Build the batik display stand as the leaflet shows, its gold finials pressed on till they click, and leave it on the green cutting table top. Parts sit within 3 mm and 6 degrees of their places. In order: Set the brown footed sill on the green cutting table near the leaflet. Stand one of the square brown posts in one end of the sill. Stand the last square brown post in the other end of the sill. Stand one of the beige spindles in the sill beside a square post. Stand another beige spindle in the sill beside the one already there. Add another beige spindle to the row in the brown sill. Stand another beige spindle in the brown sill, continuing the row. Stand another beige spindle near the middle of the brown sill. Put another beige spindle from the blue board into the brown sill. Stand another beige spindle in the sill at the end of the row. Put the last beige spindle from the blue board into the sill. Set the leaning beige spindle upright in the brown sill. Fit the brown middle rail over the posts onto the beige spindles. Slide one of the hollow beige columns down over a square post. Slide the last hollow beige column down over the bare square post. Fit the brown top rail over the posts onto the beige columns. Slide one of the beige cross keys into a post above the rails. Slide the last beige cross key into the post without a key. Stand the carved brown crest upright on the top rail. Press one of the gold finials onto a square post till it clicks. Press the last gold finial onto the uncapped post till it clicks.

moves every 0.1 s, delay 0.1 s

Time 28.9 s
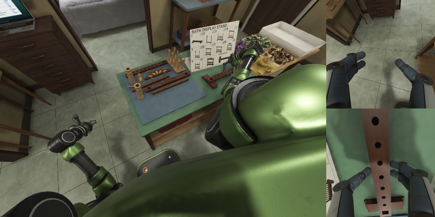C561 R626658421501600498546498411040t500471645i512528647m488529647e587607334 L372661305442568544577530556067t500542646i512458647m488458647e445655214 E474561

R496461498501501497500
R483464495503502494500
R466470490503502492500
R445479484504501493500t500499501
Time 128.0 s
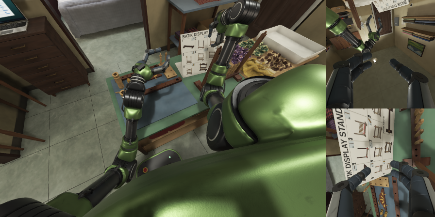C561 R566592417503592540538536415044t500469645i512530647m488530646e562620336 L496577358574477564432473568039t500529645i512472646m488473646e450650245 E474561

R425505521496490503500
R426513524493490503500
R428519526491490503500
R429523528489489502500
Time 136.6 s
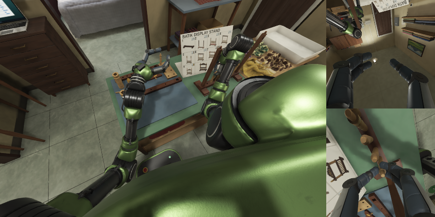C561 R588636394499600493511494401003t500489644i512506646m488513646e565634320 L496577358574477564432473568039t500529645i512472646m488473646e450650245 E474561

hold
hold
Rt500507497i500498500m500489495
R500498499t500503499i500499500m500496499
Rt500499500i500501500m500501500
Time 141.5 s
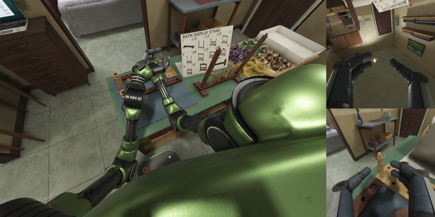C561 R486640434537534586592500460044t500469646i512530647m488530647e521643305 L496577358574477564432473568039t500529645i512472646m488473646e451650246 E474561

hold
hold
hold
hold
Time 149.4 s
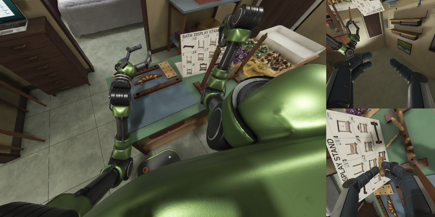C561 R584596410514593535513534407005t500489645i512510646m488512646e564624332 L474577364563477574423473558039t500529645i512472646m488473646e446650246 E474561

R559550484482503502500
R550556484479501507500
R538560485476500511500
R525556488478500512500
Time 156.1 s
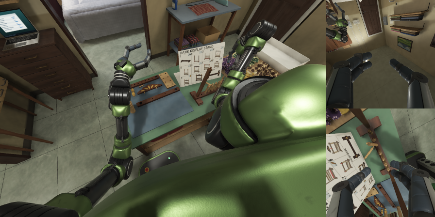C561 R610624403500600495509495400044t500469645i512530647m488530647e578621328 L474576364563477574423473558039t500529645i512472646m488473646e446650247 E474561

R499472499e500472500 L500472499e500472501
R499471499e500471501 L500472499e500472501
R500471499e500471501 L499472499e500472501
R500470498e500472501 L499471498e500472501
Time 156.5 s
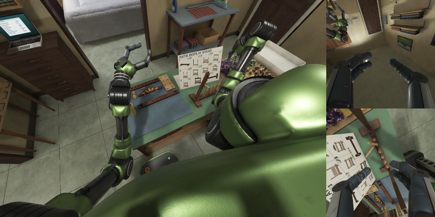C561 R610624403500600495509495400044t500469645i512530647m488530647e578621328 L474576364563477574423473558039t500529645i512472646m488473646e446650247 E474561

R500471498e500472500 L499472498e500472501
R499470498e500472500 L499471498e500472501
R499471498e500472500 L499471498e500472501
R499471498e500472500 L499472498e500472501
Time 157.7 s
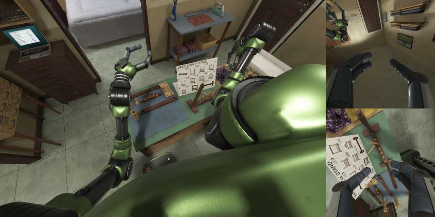C561 R610626403500600495508495400044t500469645i512530647m488530647e578621328 L474577364563477574423473558039t500529645i512472646m488473646e446650246 E474561

hold
hold
B500498500
B499495500
B497489500
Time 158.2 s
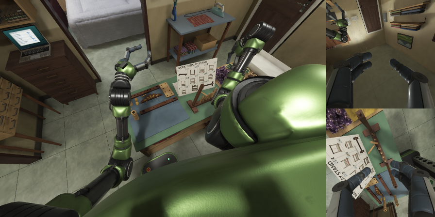C561 R610626402500600495509495400044t500469645i512530647m488530647e578621328 L474577364563477574423473558039t500529645i512472646m488473646e446650246 E474561

B495483500
B494477500
B493472500
B492466500
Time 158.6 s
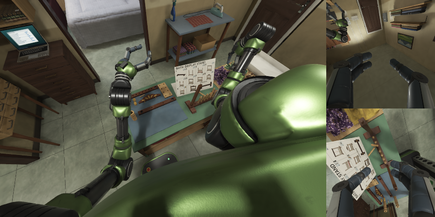C561 R611626403500600495508495400044t500469645i512530647m488530647e579621328 L475577364563477574423473558039t500529645i512472646m488473646e447650246 E474561

B490462500
B489457500
B488454500
B487449500
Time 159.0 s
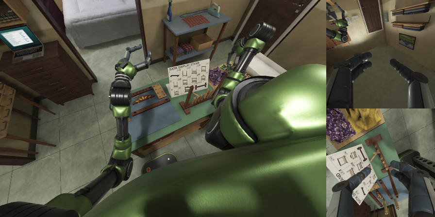C561 R611626403500600495508495400044t500469645i512530647m488530647e578621327 L475577364563477574423473558039t500529645i512472646m488473646e446650246 E474561

B486446499
B486443499
B485441500
B485439500
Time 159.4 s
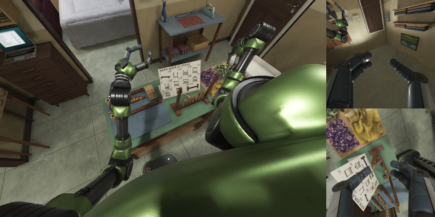C561 R610626403500600495508495400044t500469645i512530647m488530647e578621328 L475577364563477574423473558039t500529645i512472646m488473646e446650246 E474561

B484437500
B484436500
B483435500
B484435500
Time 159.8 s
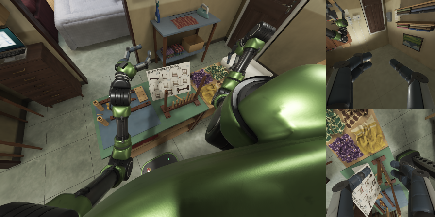C561 R610626402500600495508495400044t500469645i512530647m488530647e578621328 L474577364563477574423473558039t500529645i512472646m488473646e446650246 E474561

B484436499
B484438499
B484439500
B485441500
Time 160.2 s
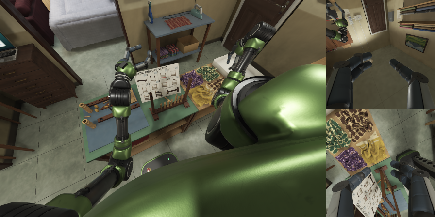C561 R610626402500600495508495400044t500469645i512530647m488530647e577621327 L474577364563477574423473558039t500529645i512472646m488473646e445650246 E474561

B486444500
B487447500
B488450500
B488454500
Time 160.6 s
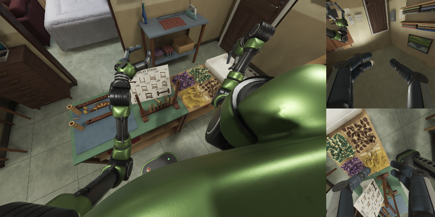C561 R610626402500600495509495400044t500469645i512530647m488530647e577621328 L474577364563477574423473558039t500529645i512472646m488473646e445650246 E474561

B489459500
B491464500
B492469499
B493474500
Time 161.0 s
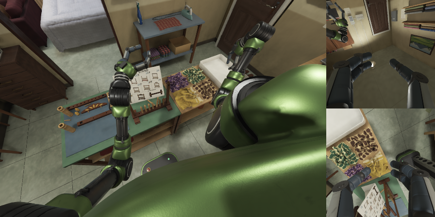C561 R609626402500600495509495400044t500469645i512530647m488530647e576621327 L474577364563477574423473558039t500529645i512472646m488473646e445650246 E474561

B494479500
B496484500
B498490500
hold
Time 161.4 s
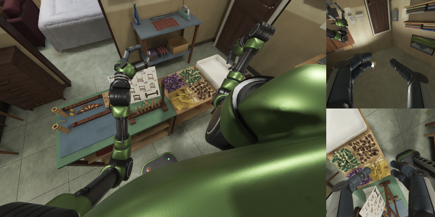C561 R609626402500600495509495400044t500469645i512530647m488530647e577621327 L474577364563477574423473558039t500529645i512472646m488473646e445650246 E474561

hold
hold
hold
hold
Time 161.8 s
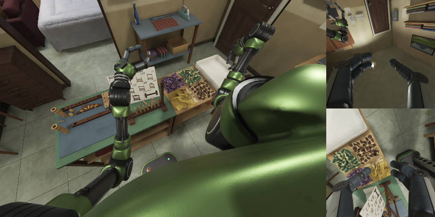C561 R610626402500600495509495400044t500469645i512530647m488530647e577621328 L474577364563477574423473558039t500529645i512472646m488473646e446650246 E474561

hold
hold
hold
hold
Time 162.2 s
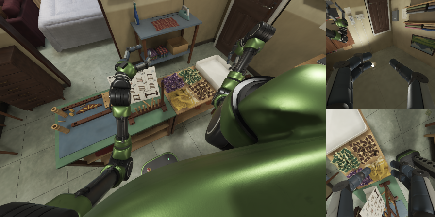C561 R610626403500600495508495400044t500469645i512530647m488530647e577621328 L474577364563477574423473558039t500529645i512472646m488473646e446650246 E474561

hold
hold
hold
hold
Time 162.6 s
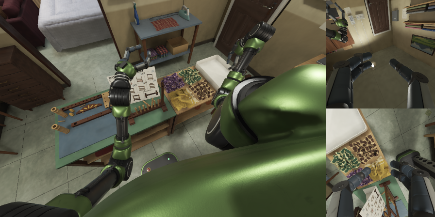C561 R610626402500600495509495400044t500469645i512530647m488530647e578621328 L474577364563477574423473558039t500529645i512472646m488473646e446650246 E474561

R491504501499493497500
R480510505499485494500
R466519509497474491500
R456525512497466488500
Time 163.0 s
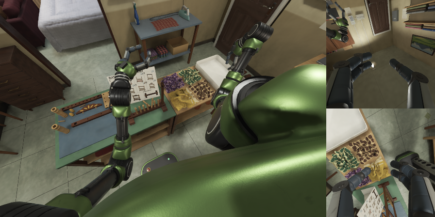C561 R608627403503600495514494401044t500469645i512530647m488530647e576622328 L474577364563477574423473558039t500529645i512472646m488473646e445650246 E474561

R450529514496460487500
R448530515496458486500
R448530515496457486500
R449530514496457486500
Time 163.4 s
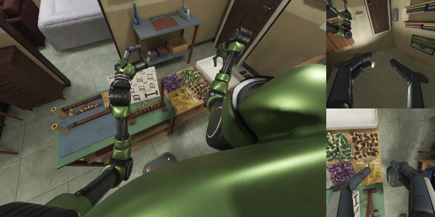C561 R594636408519598495551486415044t500469645i512530647m488530647e566626328 L474577364563477574423473558039t500529645i512472646m488473646e446650246 E474561

R450530514496457487500
R450530514497458487500
R450529513497457488500
R450529512498457488500
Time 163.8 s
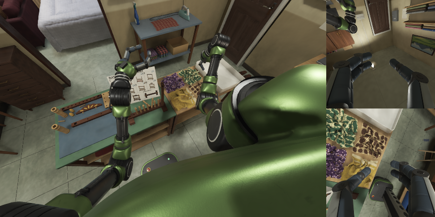C561 R578646413535594504581472449044t500469645i512530647m488530647e556630327 L474577364563477574423473558039t500529645i512472646m488473646e446650246 E474561

R451528512498457488500
R452528511498457488500
R452527511498457488500
R453527510499457488500
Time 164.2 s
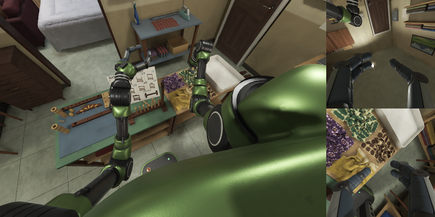C561 R562656418542588521591458493044t500469645i512530647m488530647e548633325 L474577364563477574423473558039t500529645i512472646m488473646e446650246 E474561

R453526509499456488500
R454525508499456489500
R454524507499456489500
R455523505499457489500
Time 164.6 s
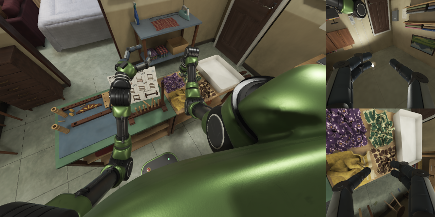C561 R547665422539583540577447535044t500469645i512530647m488530647e541635323 L475577364563477574423473558039t500529645i512472646m488473646e446650246 E474561

R456522504498457489500
R456521503498457489500
R457520502497456489500
R457519500496456489500
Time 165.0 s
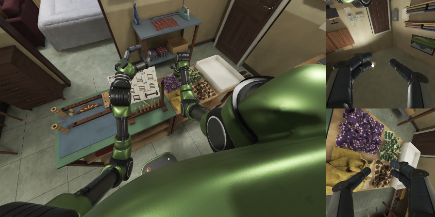C561 R533672424526580554544440567044t500469645i512530647m488530647e535636321 L475577364563477574423473558039t500529645i512472646m488473646e446650246 E474561

R458517498494456489500
R457516497493457489500
R457515495492457490500
R458514493490457490500
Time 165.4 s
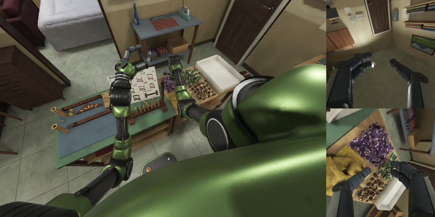C561 R518679424508581559499441581044t500469645i512530647m488530647e531635322 L475577364563477574423473558039t500529645i512472646m488473646e446650246 E474561

R458513490489458491500
R458511488487458491500
R457510485485459491500
R457508482483459491500
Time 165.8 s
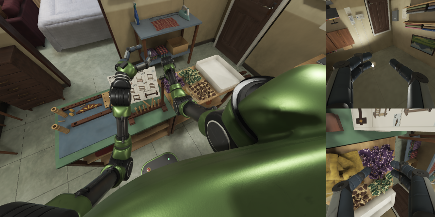C561 R504684422491587548455453576044t500469645i512530647m488530647e525632325 L475577364563477574423473558039t500529645i512472646m488473646e446650246 E474561

R457506478481460492500
R458504473479461493500
R460502468478461494500
R463500464478461495500
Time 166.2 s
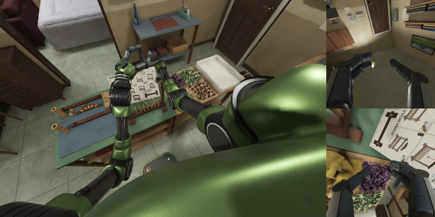C561 R490687415483596523420473554044t500469645i512530647m488530647e517624330 L475577364563477574423473558039t500529645i512472646m488473646e446650246 E474561

R469499461478461497500
R474499461479461499500
R481501462480460502500
R486503464481460505500
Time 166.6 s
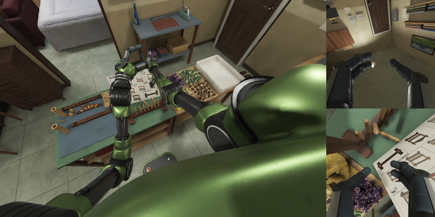C561 R480688403485598492403487519044t500469645i512530647m488530647e509616333 L475577364563477574423473558039t500529645i512472646m488473646e447650246 E474561

R493507467484461509500
R497510471486463512500
R499515477491472512500
R499516483495481509500
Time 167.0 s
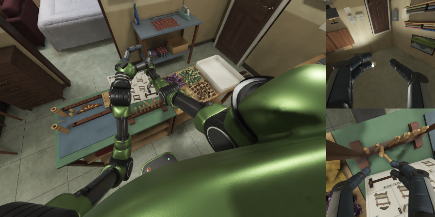C561 R476690391487593466405479479044t500469645i512530647m488530647e507618331 L475577364563477574423473558039t500529645i512472646m488473646e447650246 E474561

R499513489
hold
R500502497500499501500
R500499498
